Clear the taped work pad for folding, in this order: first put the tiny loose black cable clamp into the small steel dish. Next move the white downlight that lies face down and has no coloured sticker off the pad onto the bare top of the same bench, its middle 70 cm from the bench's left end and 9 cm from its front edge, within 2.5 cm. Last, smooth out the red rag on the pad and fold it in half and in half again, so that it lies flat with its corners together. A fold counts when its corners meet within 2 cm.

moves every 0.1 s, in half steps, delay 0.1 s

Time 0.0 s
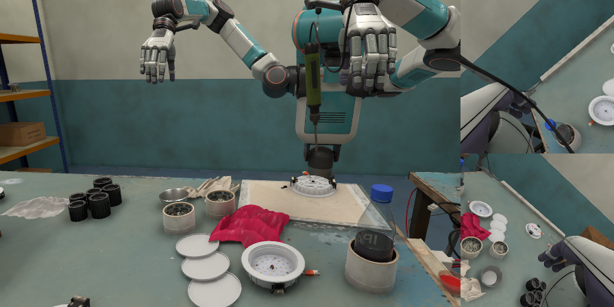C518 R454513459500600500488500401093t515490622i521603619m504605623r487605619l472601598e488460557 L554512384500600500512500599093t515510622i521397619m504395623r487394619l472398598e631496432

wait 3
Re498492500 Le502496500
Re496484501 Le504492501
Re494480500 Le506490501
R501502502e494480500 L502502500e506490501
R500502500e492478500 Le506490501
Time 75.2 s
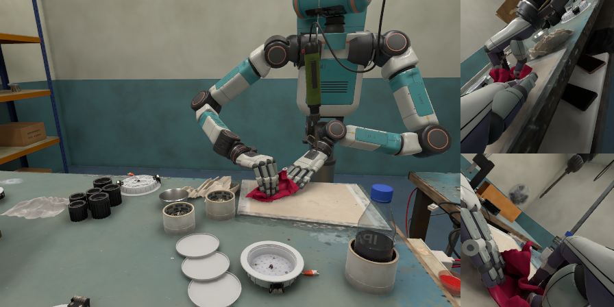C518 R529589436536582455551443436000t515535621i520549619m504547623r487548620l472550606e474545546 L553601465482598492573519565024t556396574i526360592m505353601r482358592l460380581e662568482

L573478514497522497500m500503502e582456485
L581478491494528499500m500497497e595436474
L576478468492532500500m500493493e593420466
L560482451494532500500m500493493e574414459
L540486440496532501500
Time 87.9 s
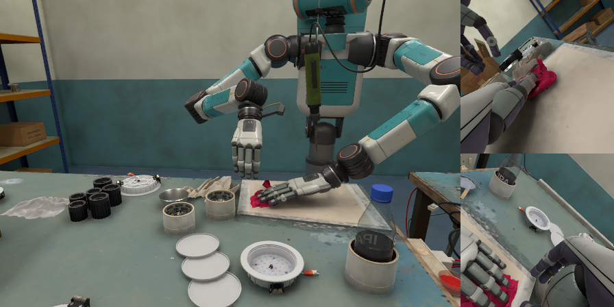C518 R514573430500600500487500401035t515522622i521573623m504572623r487573620l472575608e471543522 L541604432473596501596528497026t556396574i526360593m504350597r483359593l460380581e641516436

L504498509500478500500
L504498507500484500500
L503500503500490500500
Lr500500499
hold
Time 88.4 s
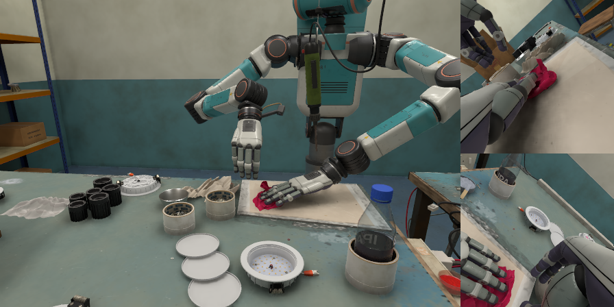C518 R514573430500600500487500401035t515522622i521573623m504572623r487573620l472575608e471543522 L542604433473596496595527515026t556396574i526360593m504350597r483359593l460380581e644517436

hold
R500500500
Lr500500501
hold
hold
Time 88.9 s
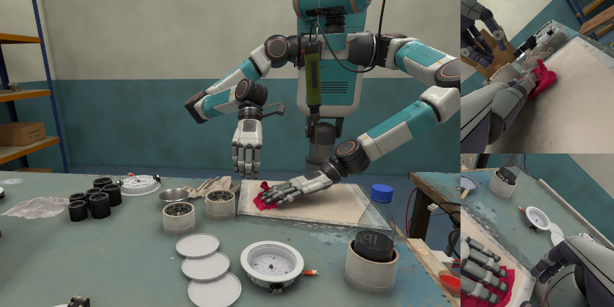C518 R514573430500600500487500401035t515522622i521573623m504572623r487573620l472575608e471543522 L542604433473596496595527515026t556396574i526360593m504350597r483359592l460380581e644517437

hold
R499500487 L501478502499502498500
R499500473 L506456508501504496500
R499500463 L516452527503508495500r500500499
R502504459 L527460550504514493500
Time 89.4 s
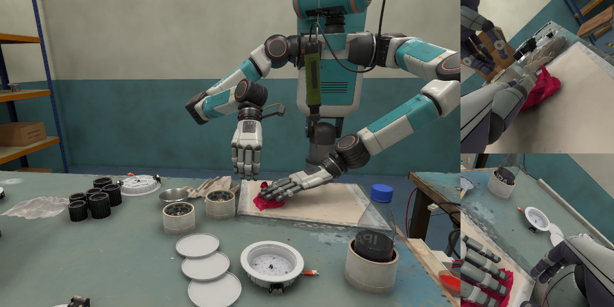C518 R514573427500600500487500401035t515522622i521573623m504572623r487573620l472575608e472544519 L542599434474597497596526513026t556396574i526360593m504350597r483359593l460380581e644512435

R511512466 L527476565506520493500
R518522476 L523498565507520496500
R522524487 L509526546505512497500
R522522493 L499544522502506499500r500500501
R517518496 L494544507
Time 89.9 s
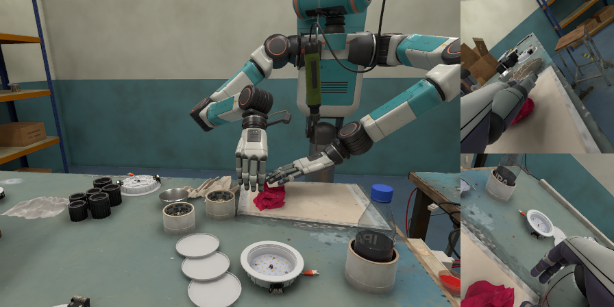C518 R517577419500600500487500401035t515522622i521573623m504572623r487573620l472575608e478549512 L548597448479598504598521500026t556396574i526360593m504350597r483359592l460380581e645504434

R513514497 L497532503
R508506500 L500516502
Lm500501501
L500504500r500501501
R500498502 Lm500503503r499501501
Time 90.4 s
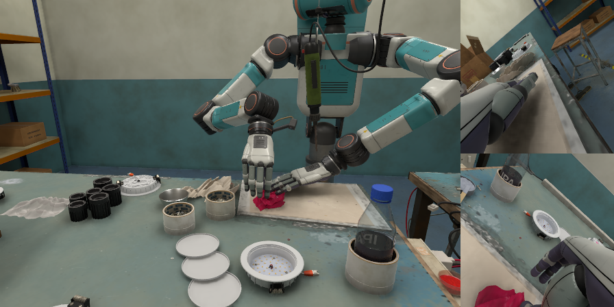C518 R520580418500600500487500401035t515522622i521573623m504572623r487573620l472575608e480551512 L547604449478597505598522499027t556396574i526360593m505348595r483358592l460380581e644512435

hold
L502504500m500503504
R502510499 Lm500504505r500502502
R502526499
R502538499 Lm500505506
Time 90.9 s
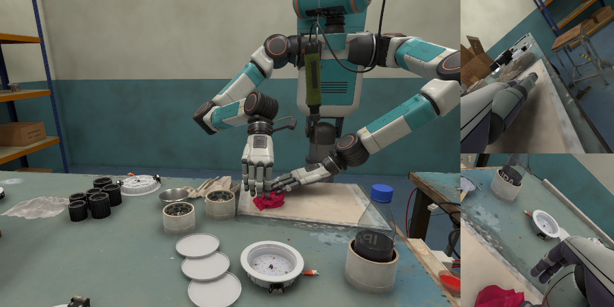C518 R520581418500600500487500401035t515522622i521573623m504572623r487573620l472575608e480551512 L547604449478597505597522499027t556396574i526360593m504348594r482358591l460380581e644512435

R502538499 Lm500505506
R502532500 Lm500505507r499502503
R500526500 L501506502m500506507
R500516500
R500506500 Lm500507507r500503503
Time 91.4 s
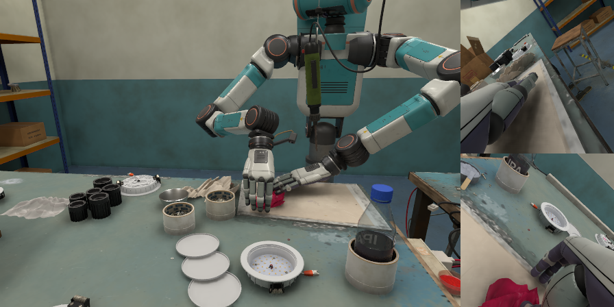C518 R521590418500600500487500401035t515522622i521573623m504572623r487573620l472575608e482554514 L547604449477597504597523499027t556396574i526360593m504349595r482358592l460380581e645513435

Lm500507508
Rt501501500
hold
R500504502t501504500i500494500m500497500r500496500l500497500 Lm501507509
Rt501506500i500492500m500495500r500494500l500496500 Lm501508509
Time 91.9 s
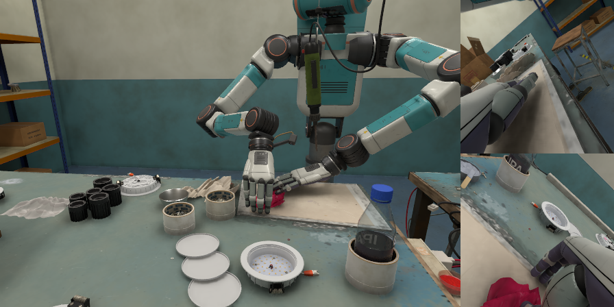C518 R521591418500600500487500401035t514522622i521573623m504572623r487572620l472575608e483554514 L547604449477597504597523499026t556396574i526360593m504349595r482358592l460380581e645513435

Ri500492500m500495500r500494500l500495500 L502506500
Rt500505500i500492499m500495500r500494500l500495500
Rt500506500i500493499m500495500r500494500l500494500 L502506500m501508509r500502503
Ri500495499m500495500r500494500l500495500 Lm501509509
Rt501501499i500495499m500495500r500494500l500495500 Lm500509509
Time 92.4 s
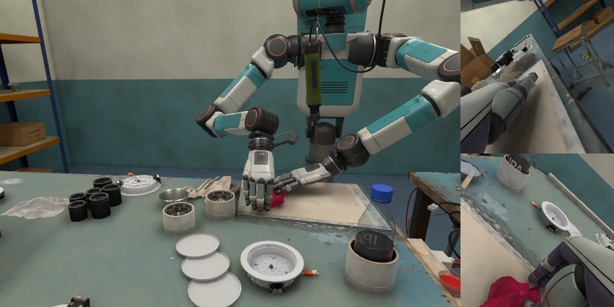C518 R521591418500600500487500401022t514525623i521560622m504564623r487563620l472566608e483554514 L547604449477597504597523499026t556396574i526360593m505349596r483359593l460380581e645513435

Ri500496499m500495500r500494500l500495500 L502506500
Rm500495500r500494500l500495500 Lm500509509
Rt501501500i500496499m500495500r500494500l500495500 L502506500m500509510
Rm500495500r500494500l500495500
Ri500497499m500495500r500494500l500495499 Lr500502502
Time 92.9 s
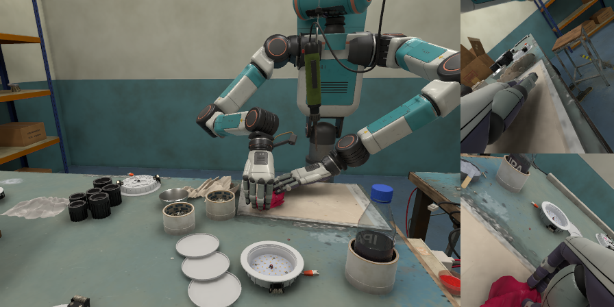C518 R521591418500600500487500401015t515525622i521554621m504557623r487553620l472559608e483554514 L547604449477597504597523499026t556396574i526360593m505350596r482359593l460380581e645513436

Ri500496499m500495500r500495500l501495499
Ri500496499m500495500l501495499
Rm500494500l500499500
Rt500509499i500499500m500498499l500498500 Lr500501501
Rt501515497i499497499m501497498l500498499 Lm500509510
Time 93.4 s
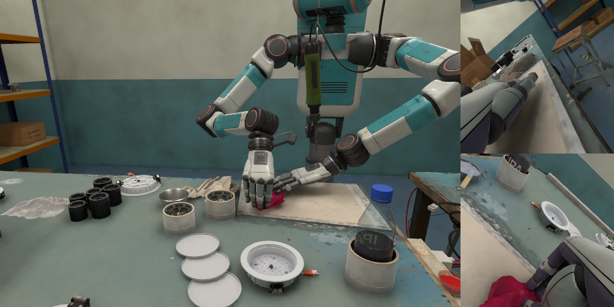C518 R521591418500600500487500401009t515525622i521549619m504549623r487548620l472553607e483554514 L547603449476597504597524499026t556396574i526360593m505350597r482359593l460380581e645513436

Rt502521494i499494497m501496497
Rt502518495i499493497m501495498
hold
hold
Lm499509509r500500501
Rt501510496i500493497m500497499 Lr500499500
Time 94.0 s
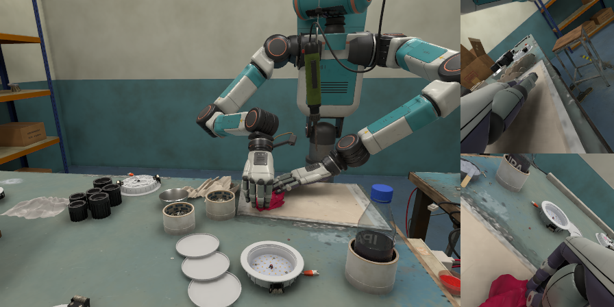C518 R521591418500600500487500401000t515538620i521548619m505546621r487547620l472550606e483554514 L547603449476597504597524499026t556396574i526360593m505350597r482359593l460380581e645513436

R502492499
R502482500t501511496i499493497
R501472504496500501500 Lr500499499
R500468506489500501500
R500480506 Lr500499499
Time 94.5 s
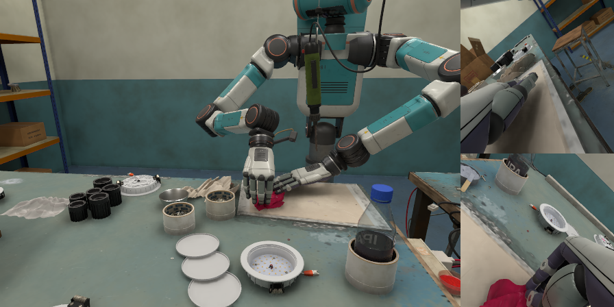C518 R521588418500600498487498401000t515539620i521547619m505545622r487547620l472550606e482554514 L547604449477597505597524499026t556396574i526360593m504350596r482358593l460380581e645513436

hold
R500498500 Lm500510510
Ri500497499m500502499r500504499l500503501 L502506500501500494500
Lm499510511
Rl500503501 L500500500500500500500
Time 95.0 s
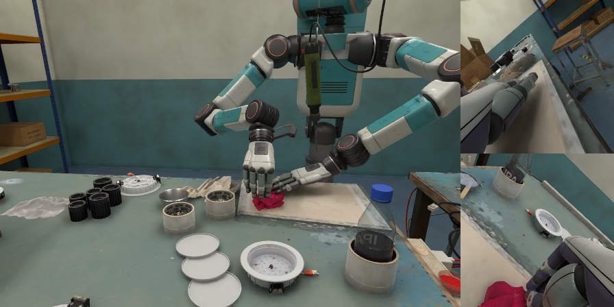C518 R521585419500600495487495401000t515539620i521547619m505546622r487548620l472551606e481553515 L547604449477597505597523499026t556396574i526360593m504350596r482358592l460380581e645513435

hold
Ri499496498
Rt501509496i499496498
Ri500497498 Lm500507507
Rt501508496 Lm500506506
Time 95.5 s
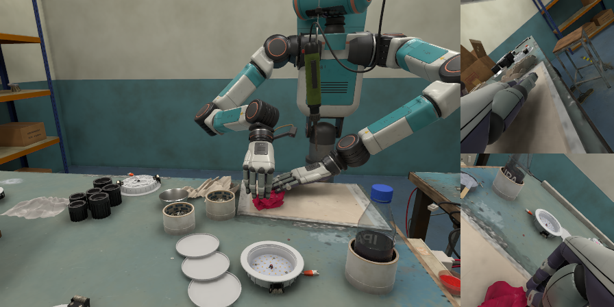C518 R521585419500600495487495401000t515540620i521549619m505548621r487551619l472554607e481553515 L547603449475597504597525499025t556396574i526360593m504352600r482358592l460380581e646514436

Rt501504497i500500499m500502500r500503501l500502501
R500500500502500500500t500492501i500511503m499508501r500512502l497511501 Lm500505505
R502500500504500499500t499480503i501522504m499527504r500523502l499518501
R502500500504500499500t499478503i500525504m500521502r500518500l500519500 Lm500505505
R502502500506500500500i500517501m500512499r501509499 L502504500501500494500m500504505
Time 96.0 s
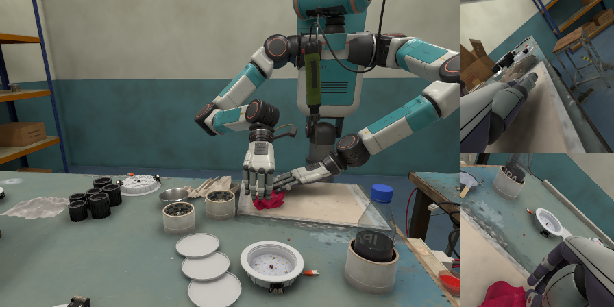C518 R521585419500600497487497401011t515534620i522560622m504559623r487563621l470564608e481553514 L547603449475597505597525499025t556396574i526360593m504352599r482358592l460380581e646514436

R504500501506500500500t500493500i499507500m500507498r500506498l502508499
R502500499506500500500t501498500r500504499 Lm501505505
R503504497508500500500 L500506498m501504504
R503508497509500498500t501501500i500499500
R502514499507500498500 L502504500501498494500m500505505
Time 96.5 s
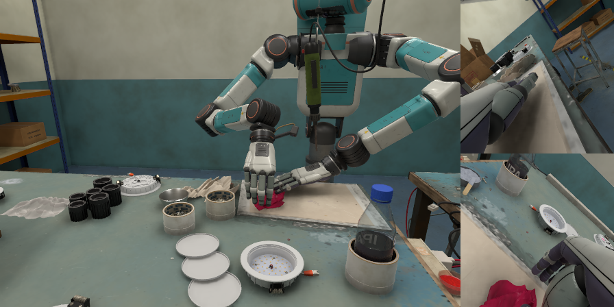C518 R522586419500600503487503401043t515518622i521577623m504576623r487576619l473578607e482553512 L547603449476597505597524499026t556396574i526360593m505350597r482358592l460380581e645513436

R502522500504500499500
R500526500 L500504500
R500520502 Lm498506507
hold
hold
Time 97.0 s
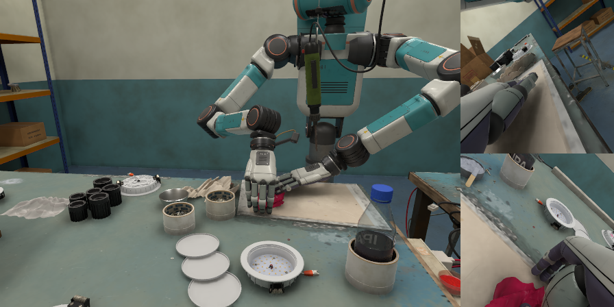C518 R522591419501600507487507401042t515519622i521576623m504576622r487576619l473578607e484554511 L547604449477597505597523499026t556396574i526360593m506350596r482357592l460380581e645513435

Rm500500501
R500504502i499500500
Lm498507508
Rt500502500i500495499m500499500r500498500l500498500
R500506502t500505500i500492500m500495500r500495500l500495501 Lm498507508
Ri500494500
R500506502t500504500i500496500r500495500l500493500 Lm497507508
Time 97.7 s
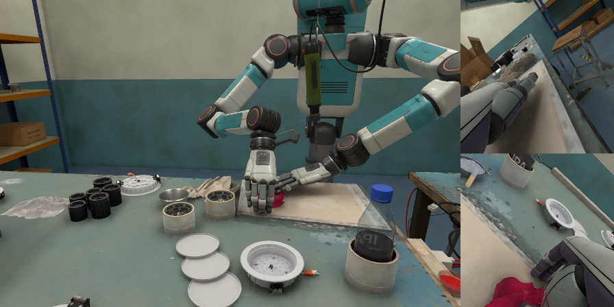C518 R522591419501600506487506401036t515522622i521570623m504575623r487573619l473575608e484554511 L547603449477597505597523499026t556396574i526360593m505350596r482358592l460380581e645513435

Rt500504500i500495500m500495500r500495500l500495500
Rt500504500i500494500r500495500l500496500
Rt500504500i500494499m500495500r500495500l500495500
Rt500504500i500494499m500495500r500495500l500495500
Rt500505500r500495500l500495500
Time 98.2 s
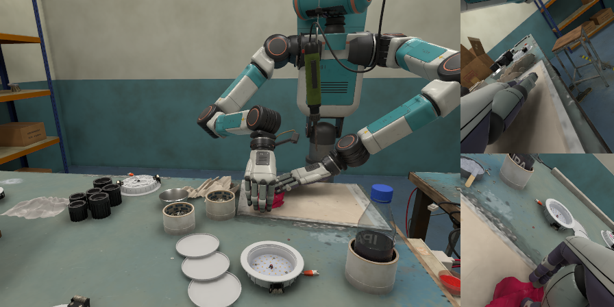C518 R522591419501600506487506401025t515527622i521562623m504570623r488566619l472567608e484555511 L547603450477597505597523499026t556396574i526360593m504350597r482358592l460380581e645513435

Rt500505500m500495500r500495500l500495500 Lm498508508
Rt500505500r500495500l500496500
Rt500506499i500497499m500496500r500495500l500495500
Rt500506499m500496500r500495500l500495500
Ri501500500m500496500r500495500l500495500
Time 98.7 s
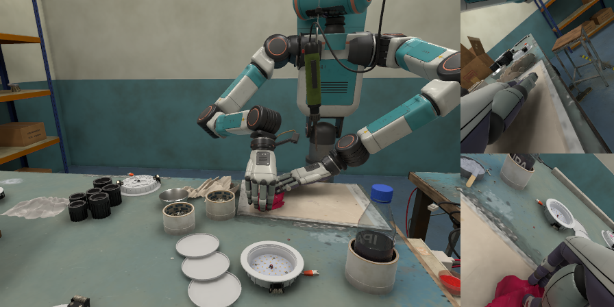C518 R522591419501600506487506401014t515532622i521558622m504565623r488558619l472560608e484555511 L547603450477597505597523499026t556396574i526360593m504350596r482358592l460380581e645513436

Rt500505500i500503501m500496500r500495500l500495499
Rt500505500m500496500r500495500l500495499
Rt500505500i500501500m500496500r500495500l500495499
Rt500506499i500497499m500496500r500495500l500496499 Lm499508509
Rt500502499m500496500
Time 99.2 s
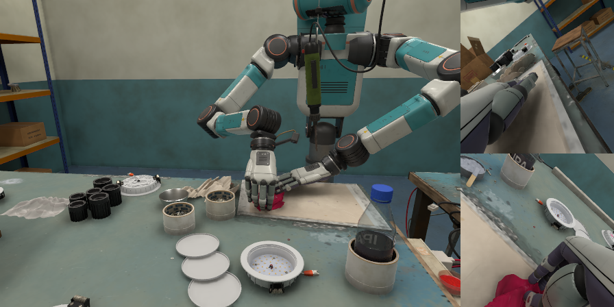C518 R522591419501600507487507401008t515536623i521559622m504560623r487550620l472552606e484555511 L547603450477597505597523499026t556396574i526360593m504350596r482358592l460380581e645513435

Ri500501500m500496500
Rm500495500
Rm500496500
Rm500495500
Ri500504501m500495500
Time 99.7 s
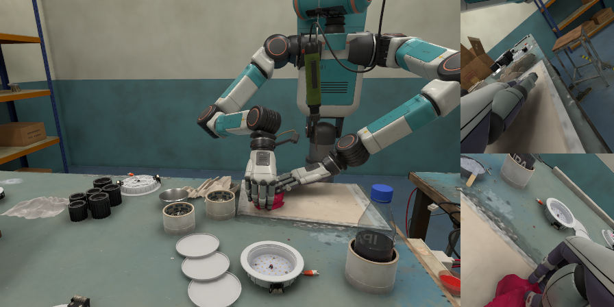C518 R522591419501600507487507401005t515536622i521560622m504553623r487547619l472550606e484555511 L547603449477597505597523499026t556396574i526360593m504350597r482358592l460380581e645513435

Ri500506501m500495500
Rt500504499i500503501m500500499r500506500l500505501
Rt501513495i500496499m500499498r500505500
Rt502521492i499490498m501497498 Lm499509509
Rt503522490i499489497m501495498
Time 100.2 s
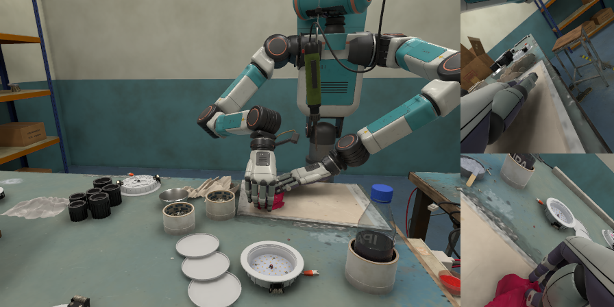C518 R522591419501600507487507401000t515541620i521562623m504550622r487552619l472554607e484555511 L547603449477597505597523499026t556396574i526360593m504350597r482358592l460380581e645513435

hold
R500504502i500493498m500494497l500499500 L502506500
L502506500501500494500
R500506500 L502506499m500508509
Rm501495498r500499500
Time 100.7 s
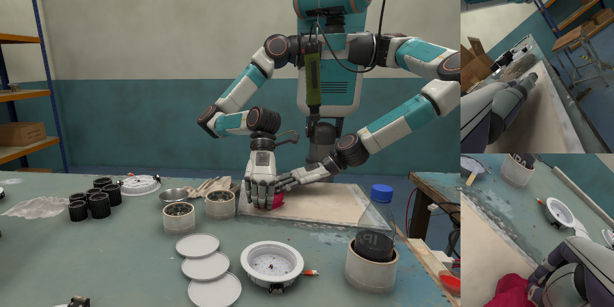C518 R522591419501600507487507401000t517545619i521559622m504549622r487552619l472554607e484555511 L547603450477597505597523499026t556396574i526360593m504350597r482358592l460380581e645513435

R500506500
R500506500
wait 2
R501502504500500500500 L500506500
R502498509496500501500
R501490513489500501500
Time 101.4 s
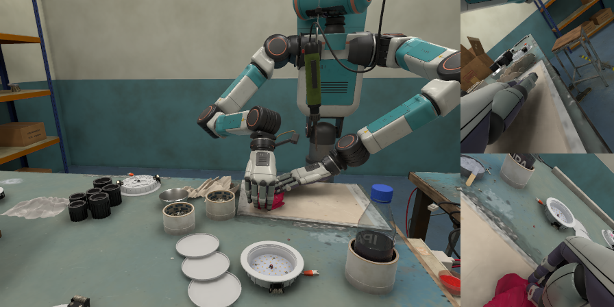C518 R522591419501600506487506401000t517545619i521559622m504549622r487551619l472554607e484555511 L547603449477597505597523499026t556396574i526360593m504350597r482358592l460380581e645512435

R500480516483500502500 Lm499509509
R501470519479500503500
R503468519477500502500
R505480512485500502500
R501494504
